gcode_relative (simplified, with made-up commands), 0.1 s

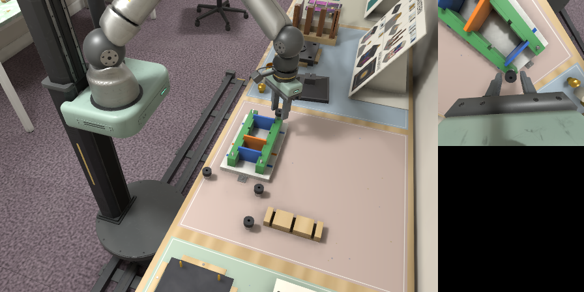R 547 78 76, 0 0 -100, -74 67 0, 40. Camera 661 -758 754, -25 66 -71, 94 33 -2

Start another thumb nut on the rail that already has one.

G91 G1 X0.0 Y0.0 Z1.5
